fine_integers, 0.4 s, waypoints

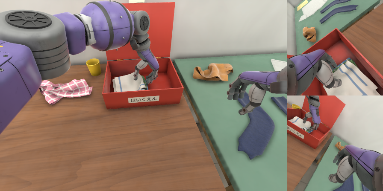R 489 -221 133, 0 0 -100, 98 18 0, 40, tips 15 19 125, 21 74 125, 4 74 125, -13 75 121. L 641 85 63, -10 39 -92, -23 89 40, 41, tips 15 -19 124, 21 -74 125, 4 -75 125, -12 -75 122. Base. Head 9 46. Camera 192 12 431, 69 10 -72, 15 -99 0
48902,-22051,13310,20045,24162,59,3964,1474,1941,12465,2114,7415,12537,385,7395,12546,-1267,7505,12133,64127,8504,6326,3817,-30000,-6282,4051,1486,-1883,12419,2079,-7411,12535,384,-7457,12550,-1234,-7490,12173,0,0,0,1490,7992

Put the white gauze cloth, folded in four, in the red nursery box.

48924,-22058,13282,20047,24161,55,3973,1458,1941,12468,2113,7345,12538,387,7351,12495,-1263,7532,12128,65522,3574,6331,3970,-31154,-479,4037,1470,-1875,12434,2062,-7432,12531,392,-7416,12476,-1230,-7497,12170,-20,19,2,1486,7993
